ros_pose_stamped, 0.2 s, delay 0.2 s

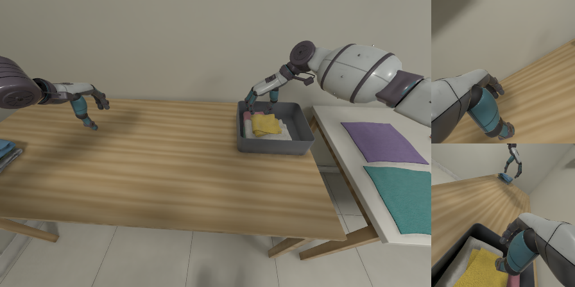R 807 -198 945, 1 1 -100, 5 100 1, 39, tips 21 29 153, 30 88 154, 6 88 154. L 685 430 1016, 14 0 -99, -99 -2 -14, 80, tips 21 -8 153, 30 -108 154, 6 -108 154. Base. Head 0 49. Camera 212 0 1396, 66 0 -75, 0 -100 0
right_pose: {position: {x: 0.8074, y: -0.1984, z: 0.9450}, orientation: {x: 0.027, y: 1.000, z: 0.005, w: 0.005}}
right_gripper: {position: 0.0386}
right_thumb: {thumb_x: 0.0211, thumb_y: 0.0285, thumb_z: 0.1530}
right_index: {index_x: 0.0297, index_y: 0.0876, index_z: 0.1543}
right_middle: {middle_x: 0.0058, middle_y: 0.0875, middle_z: 0.1544}
left_pose: {position: {x: 0.6847, y: 0.4297, z: 1.0156}, orientation: {x: -0.712, y: 0.699, z: -0.050, w: 0.048}}
left_gripper: {position: 0.0796}
left_thumb: {thumb_x: 0.0213, thumb_y: -0.0079, thumb_z: 0.1530}
left_index: {index_x: 0.0296, index_y: -0.1080, index_z: 0.1543}
left_middle: {middle_x: 0.0057, middle_y: -0.1079, middle_z: 0.1539}
base: {forward: 0.0000, left: 0.0000, turn_left: 0.000}
head: {pan: -0.001, tilt: 0.851}

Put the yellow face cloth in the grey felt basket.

right_pose: {position: {x: 0.8075, y: -0.2030, z: 0.9613}, orientation: {x: 0.026, y: 1.000, z: 0.009, w: 0.004}}
right_gripper: {position: 0.0384}
right_thumb: {thumb_x: 0.0211, thumb_y: 0.0284, thumb_z: 0.1531}
right_index: {index_x: 0.0298, index_y: 0.0874, index_z: 0.1542}
right_middle: {middle_x: 0.0058, middle_y: 0.0883, middle_z: 0.1543}
left_pose: {position: {x: 0.6847, y: 0.4297, z: 1.0154}, orientation: {x: -0.712, y: 0.699, z: -0.050, w: 0.048}}
left_gripper: {position: 0.0795}
left_thumb: {thumb_x: 0.0214, thumb_y: -0.0086, thumb_z: 0.1530}
base: {forward: 0.0001, left: 0.0000, turn_left: 0.000}
